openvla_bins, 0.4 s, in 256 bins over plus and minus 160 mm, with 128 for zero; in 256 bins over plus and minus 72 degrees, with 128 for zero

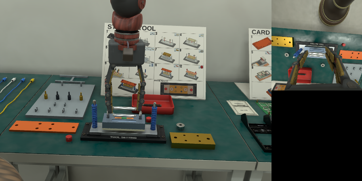R -31 37 760, -4 92 39, -99 1 -12, 69. Camera 1246, 4 -92 -39

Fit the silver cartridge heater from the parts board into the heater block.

128 135 130 128 128 128 126
